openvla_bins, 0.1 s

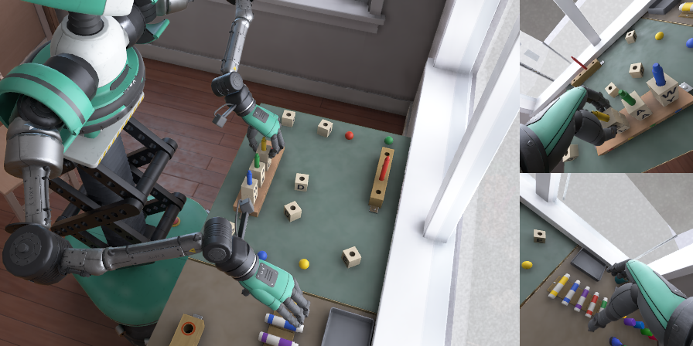R 29 253 1038, -1 63 77, 95 24 -18, 96, tips 15 -12 123, 21 106 124, 4 106 125, -13 107 122, -28 104 102. L 12 -63 1426, 0 62 78, -94 -26 21, 29, tips 16 -24 125, 24 -68 125, 7 -68 126, -10 -43 56, -22 -42 51. Base. Camera 1157, 1 -63 -78

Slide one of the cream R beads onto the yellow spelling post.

128 128 128 128 128 128 255 128 128 128 128 128 128 128 128 128 128 128 128 128 128 128 128 128 129 128 128 128 42 128 133 129 128 126 128 128 124 129 128 128 128 128 128 128 128 128 128
